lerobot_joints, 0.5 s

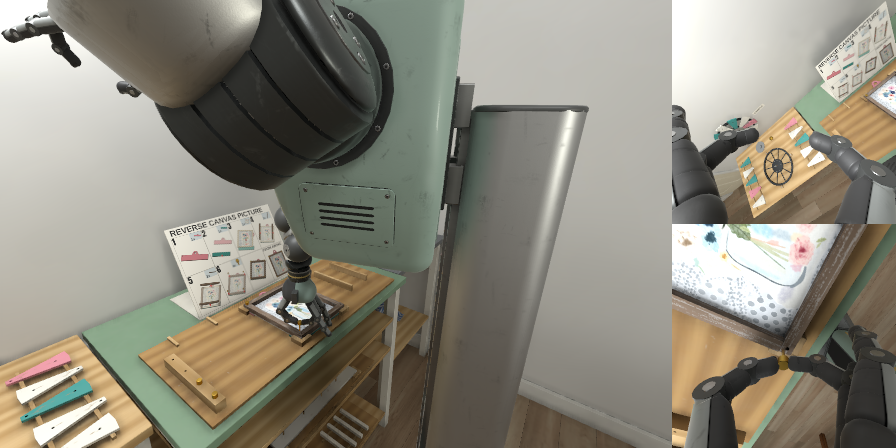R joints 67 55 -123 121 -48 -36 -45, 281 -260 60, 0 0 -100, -98 -18 0, 8, tips 0 -14 128, 23 79 145, 0 11 130, -23 84 143. L joints 146 33 -99 128 -62 2 -146, 499 13 666, 68 -34 -65, -73 -45 -52, 53, tips 0 36 132, 23 -103 129, 0 -34 134, -23 -102 129. Torso joints 916. Base. Camera -32 434 611, 28 -91 -32, -95 -30 2
{"right_j1.pos": 67.0, "right_j2.pos": 54.8, "right_j3.pos": -122.7, "right_j4.pos": 120.6, "right_j5.pos": -47.7, "right_j6.pos": -36.0, "right_j7.pos": -44.7, "right_grip.pos": 6, "right_thumb_x.pos": 0.0, "right_thumb_y.pos": -14.2, "right_thumb_z.pos": 128.1, "right_index_x.pos": 23.0, "right_index_y.pos": 78.7, "right_index_z.pos": 145.0, "right_middle_x.pos": 0.0, "right_middle_y.pos": 11.3, "right_middle_z.pos": 129.7, "right_ring_x.pos": -23.0, "right_ring_y.pos": 83.8, "right_ring_z.pos": 143.2, "left_j1.pos": 145.9, "left_j2.pos": 33.3, "left_j3.pos": -99.1, "left_j4.pos": 128.1, "left_j5.pos": -62.0, "left_j6.pos": 2.1, "left_j7.pos": -145.8, "left_grip.pos": 42, "left_thumb_x.pos": 0.0, "left_thumb_y.pos": 36.2, "left_thumb_z.pos": 132.1, "left_index_x.pos": 23.0, "left_index_y.pos": -102.8, "left_index_z.pos": 128.8, "left_middle_x.pos": 0.0, "left_middle_y.pos": -34.5, "left_middle_z.pos": 134.2, "left_ring_x.pos": -23.0, "left_ring_y.pos": -102.2, "left_ring_z.pos": 129.3, "t1.pos": 915.7, "forward.pos": 0.0, "left.pos": 0.0, "turn_left.pos": 0.0}

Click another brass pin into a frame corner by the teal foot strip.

{"right_j1.pos": 66.1, "right_j2.pos": 54.5, "right_j3.pos": -122.9, "right_j4.pos": 120.2, "right_j5.pos": -46.7, "right_j6.pos": -36.7, "right_j7.pos": -45.2, "right_grip.pos": 0, "right_thumb_x.pos": 0.0, "right_thumb_y.pos": -10.7, "right_thumb_z.pos": 126.3, "right_index_x.pos": 23.0, "right_index_y.pos": 78.6, "right_index_z.pos": 145.1, "right_middle_x.pos": 0.0, "right_middle_y.pos": 3.4, "right_middle_z.pos": 125.6, "right_ring_x.pos": -23.0, "right_ring_y.pos": 88.7, "right_ring_z.pos": 139.9, "left_j1.pos": 145.9, "left_j2.pos": 33.3, "left_j3.pos": -99.1, "left_j4.pos": 128.1, "left_j5.pos": -62.0, "left_j6.pos": 2.1, "left_j7.pos": -145.8, "left_grip.pos": 42, "left_thumb_x.pos": 0.0, "left_thumb_y.pos": 36.3, "left_thumb_z.pos": 132.0, "left_index_x.pos": 23.0, "left_index_y.pos": -102.3, "left_index_z.pos": 129.5, "left_middle_x.pos": 0.0, "left_middle_y.pos": -34.9, "left_middle_z.pos": 134.4, "left_ring_x.pos": -23.0, "left_ring_y.pos": -102.1, "left_ring_z.pos": 129.4, "t1.pos": 915.7, "forward.pos": 0.0, "left.pos": 0.2, "turn_left.pos": 0.0}
